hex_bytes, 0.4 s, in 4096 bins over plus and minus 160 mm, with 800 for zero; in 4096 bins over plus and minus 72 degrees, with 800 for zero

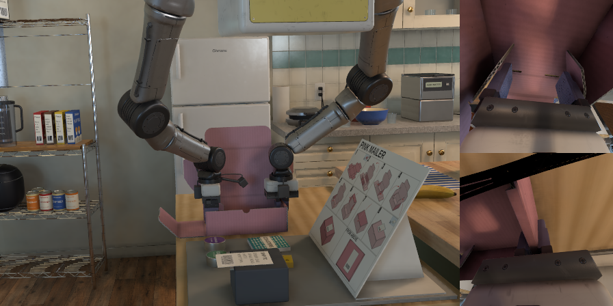R 141 468 1628, 0 100 0, 100 0 9, 9. L -69 466 1608, 0 100 0, 8 0 -100, 80. Base. Camera 506, -1 17 99, 100 3 0

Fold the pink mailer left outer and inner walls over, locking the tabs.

7FE7FC802800800800EBF92E7EE8217FF7FC800000800800800
